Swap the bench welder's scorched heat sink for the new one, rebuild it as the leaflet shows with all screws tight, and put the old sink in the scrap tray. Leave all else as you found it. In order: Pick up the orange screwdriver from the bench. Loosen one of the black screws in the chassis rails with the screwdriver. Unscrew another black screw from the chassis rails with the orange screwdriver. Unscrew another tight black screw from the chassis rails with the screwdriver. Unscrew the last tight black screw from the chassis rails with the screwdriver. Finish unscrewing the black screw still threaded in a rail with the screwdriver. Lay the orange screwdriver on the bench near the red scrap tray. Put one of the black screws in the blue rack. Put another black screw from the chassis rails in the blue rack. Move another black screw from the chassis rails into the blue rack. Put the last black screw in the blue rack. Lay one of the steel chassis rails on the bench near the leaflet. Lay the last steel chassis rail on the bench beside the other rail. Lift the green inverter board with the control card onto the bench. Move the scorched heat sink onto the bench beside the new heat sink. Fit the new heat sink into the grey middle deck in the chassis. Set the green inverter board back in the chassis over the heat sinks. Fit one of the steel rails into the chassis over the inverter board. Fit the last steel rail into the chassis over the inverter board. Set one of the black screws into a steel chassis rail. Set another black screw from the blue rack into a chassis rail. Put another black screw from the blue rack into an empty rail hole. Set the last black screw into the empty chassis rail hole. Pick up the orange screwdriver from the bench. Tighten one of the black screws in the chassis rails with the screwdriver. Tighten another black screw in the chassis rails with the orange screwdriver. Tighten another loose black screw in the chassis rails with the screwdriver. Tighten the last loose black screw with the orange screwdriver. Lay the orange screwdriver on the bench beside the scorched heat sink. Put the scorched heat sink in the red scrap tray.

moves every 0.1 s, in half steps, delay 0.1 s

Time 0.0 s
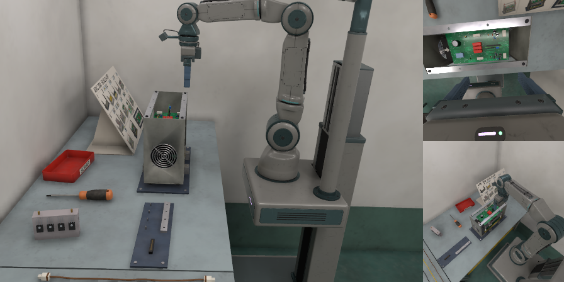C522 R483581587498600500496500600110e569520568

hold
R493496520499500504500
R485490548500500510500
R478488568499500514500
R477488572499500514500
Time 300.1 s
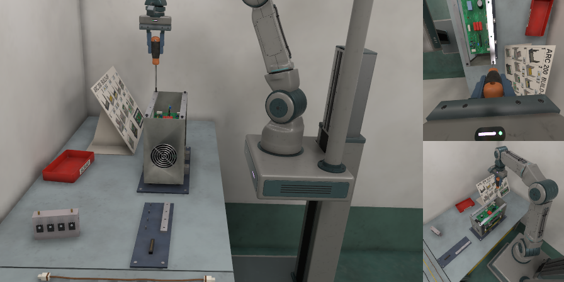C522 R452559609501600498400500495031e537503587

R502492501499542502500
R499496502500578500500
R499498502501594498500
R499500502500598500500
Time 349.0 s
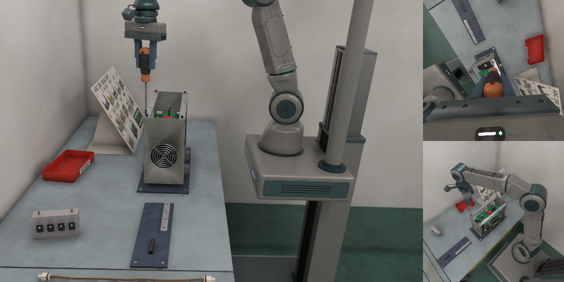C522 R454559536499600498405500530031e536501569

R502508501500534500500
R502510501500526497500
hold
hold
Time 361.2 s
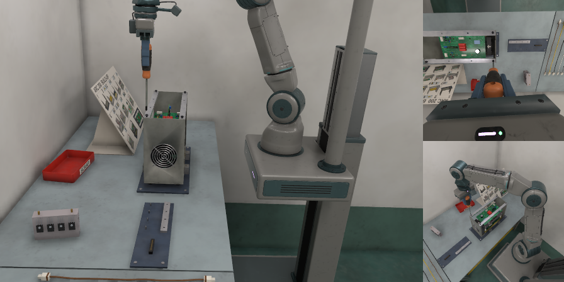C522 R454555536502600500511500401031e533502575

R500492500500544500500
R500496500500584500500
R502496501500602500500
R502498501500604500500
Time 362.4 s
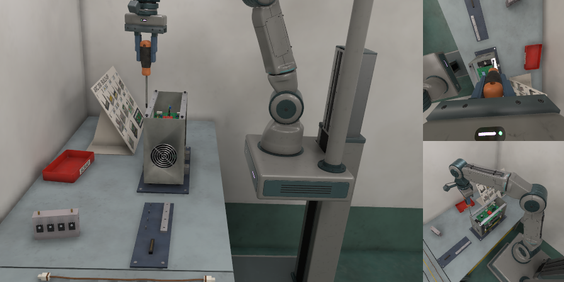C522 R454554534499600498406500533031e536501567

R474514461500538500500
R474514461500536500500
R477514463500536500500
R476516465500536500500
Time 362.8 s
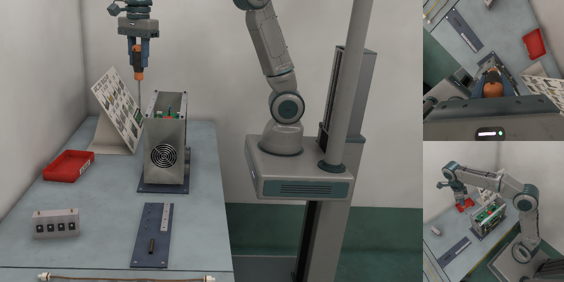C522 R449557526499600499419500559031e528505564

R474516464500536500500
R474516461499536502500
R472516460499536502500e463524483
R473518463499536502500
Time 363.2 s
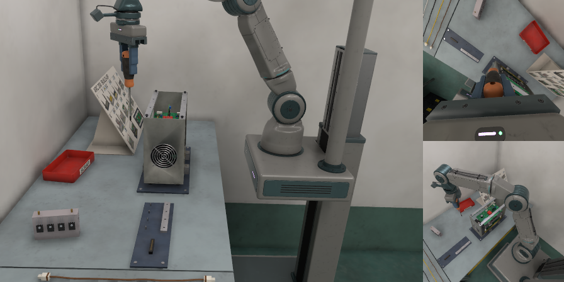C522 R443561518498600499438500579031e520509560

R468532476496532505500
R462548487495526514500
R458556494494522518500
R455556497494522518500
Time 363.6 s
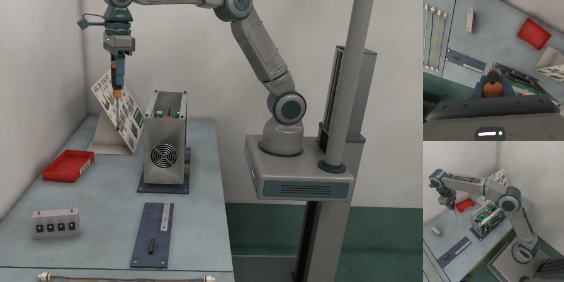C522 R436569514492600497455498589031e516512558

R455558497495522516500
R458558496495522516500
R458558494495522516500
R459558492494522518500
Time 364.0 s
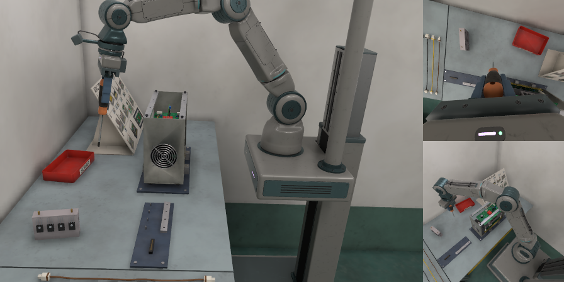C522 R427582513479598497471497596031e513514556

R459560492494522518500
R461560496495522516500
R462558497495522516500
R461556499495520516500
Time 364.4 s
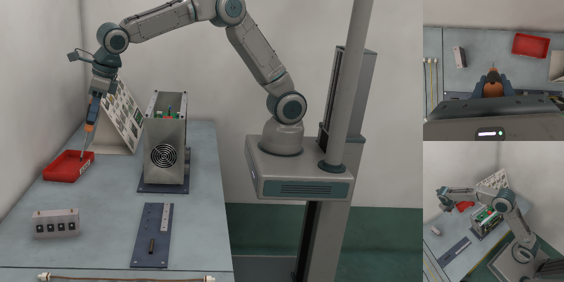C522 R417597511465594498490499599031e510517553

R466550500495512516500
R470546500497504515500
R473544503499500514500
R475542504501500513500
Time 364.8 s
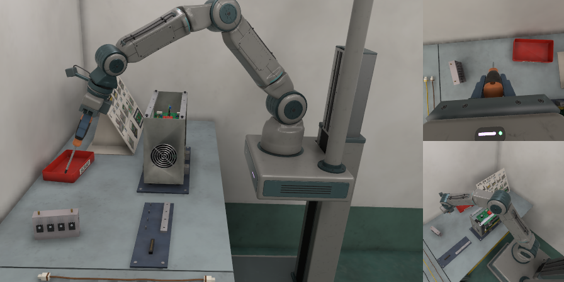C522 R410606511456590498495500600031e507520549

R476544502501500513500
R474544501499500514500
R474544501498500513500
R474544501499500512500
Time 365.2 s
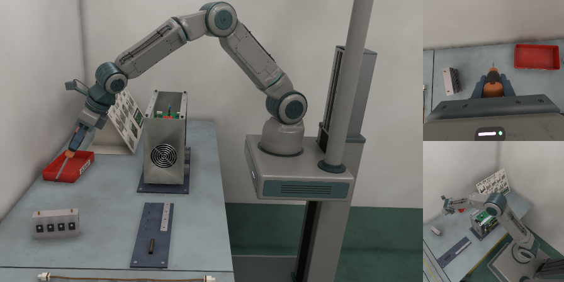C522 R404617511446584497495500600031e504524545

R474542501501500513500
R477538501501500513500
R487528501500500507500
R495518504
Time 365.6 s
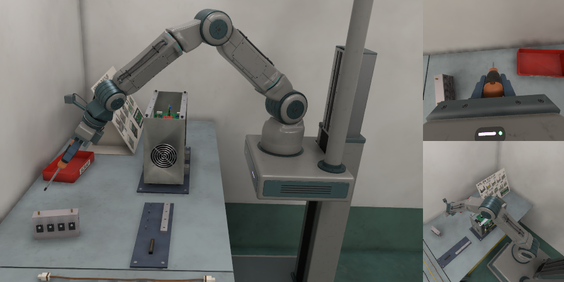C522 R399625512440580498495500600031e501529540

R499512502
R498512499
R497512498
R498512499
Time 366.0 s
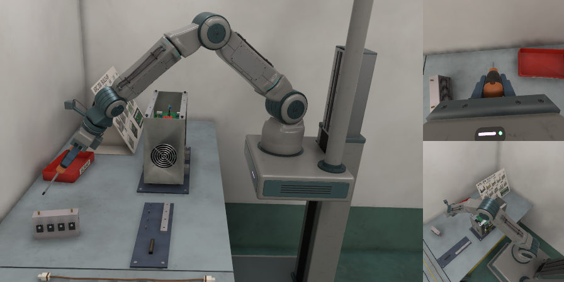C522 R399628512440580498495500600031e500531539

hold
hold
hold
R510510503499500502509
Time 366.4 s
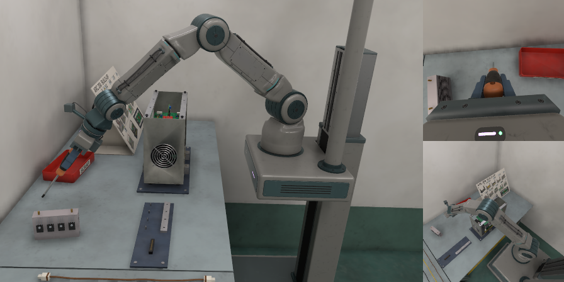C522 R399630511440580497495500600031e500531538

R520520503
R524522501502500501500
R524520501
R523522502
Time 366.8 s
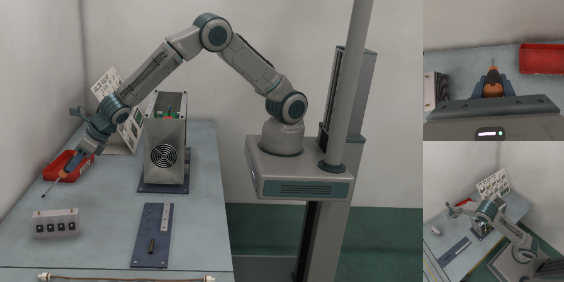C522 R403634512439579498496500600032e503531534

R523522502
R522524501
R523524499
R523526499
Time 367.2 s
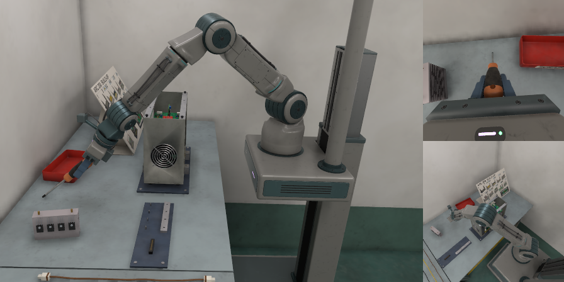C522 R408638512439579498496500600032e505531529

R519526501
R518526503
R516528502
R514528501
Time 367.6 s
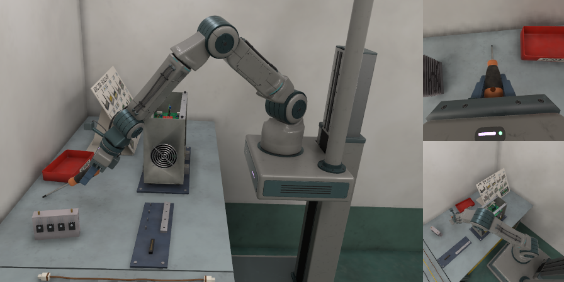C522 R412644512439579498496500600032e506534523

R514528501
R513526499
R513524499
R508514499
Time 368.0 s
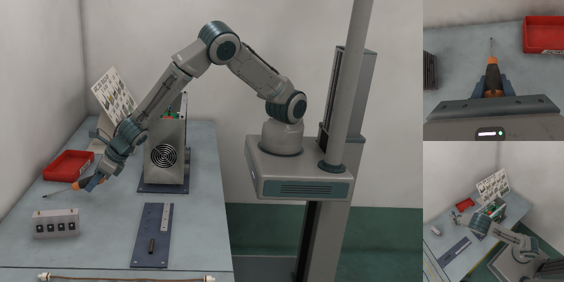C522 R415650512439579498496499600032e507537518

hold
hold
hold
hold
